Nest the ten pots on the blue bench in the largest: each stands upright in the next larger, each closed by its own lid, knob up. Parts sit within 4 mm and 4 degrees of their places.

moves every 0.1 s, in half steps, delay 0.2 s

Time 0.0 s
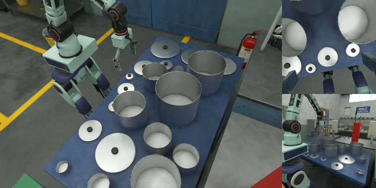C550 R464671444499600501452500412138e397554475

hold
B504497499
B515490495
B527482491
B536476489
B539474488
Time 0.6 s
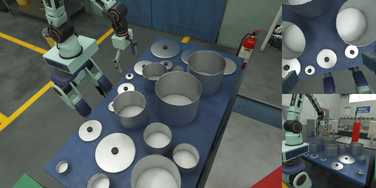C550 R467671437500600500451500413138e400554468

B534477489
B523484492
B510493497
hold
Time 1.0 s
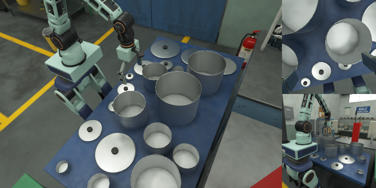C550 R473671419499600501448500414138e407554454

hold
hold
hold
hold
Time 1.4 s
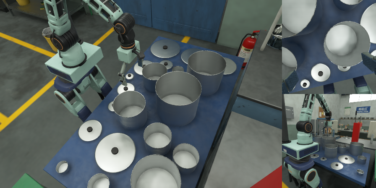C550 R473671418499600501448500414138e408554451

hold
R514502508500492500460
R530506520500480500460
R545510530500470500460
R552510535500466500460
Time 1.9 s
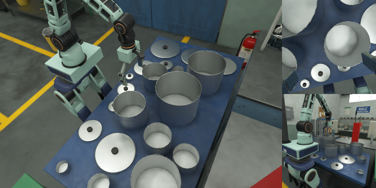C550 R475671419499600501452500412135e410554451

R557510539500464500460
R557512539499462498460
R557512539499462498460
R557512539500464500460
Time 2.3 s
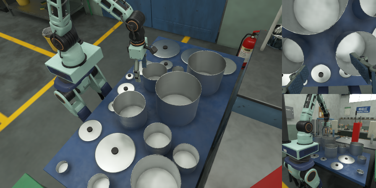C550 R487673427499600500477500403083e418557449

R556512537500464500471
R557512539502462499500
R557510539501462497500
R557510539499462498500
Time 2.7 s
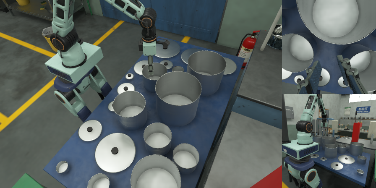C550 R498676434499600500502500400033e425561448

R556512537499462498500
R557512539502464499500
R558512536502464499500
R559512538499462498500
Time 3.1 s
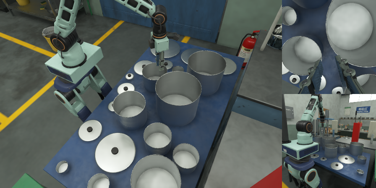C550 R510678442499600500531500405032e434566448

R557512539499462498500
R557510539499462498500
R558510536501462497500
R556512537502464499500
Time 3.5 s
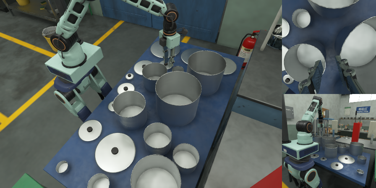C550 R524681452499600500559500419032e446576448

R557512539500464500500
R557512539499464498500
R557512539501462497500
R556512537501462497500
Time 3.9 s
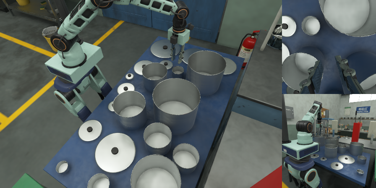C550 R537683460499600500579501439032e456586451

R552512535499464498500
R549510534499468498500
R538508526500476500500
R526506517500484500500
